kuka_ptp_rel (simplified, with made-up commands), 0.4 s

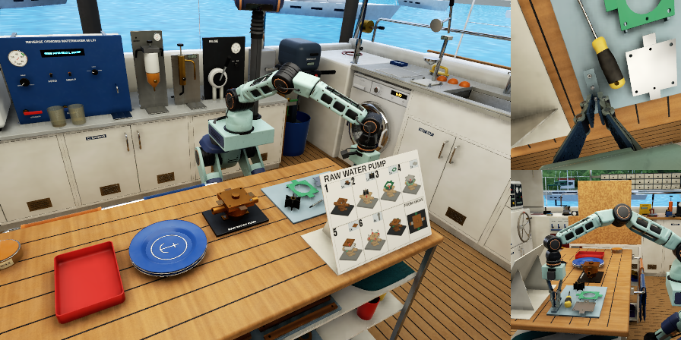R joints -4 57 33 63 -29 68 -55, 627 227 43, 0 1 -100, -100 0 0, 8. Torso joints 237. Base. Camera 1385 -662 745, -75 43 -50, 47 88 5

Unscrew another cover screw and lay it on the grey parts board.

PTP_REL {A1 0.02, A2 -0.09, A3 0.01, A4 0.02, A5 0.02, A6 0.04, A7 0.00}
GRIP(22.9)
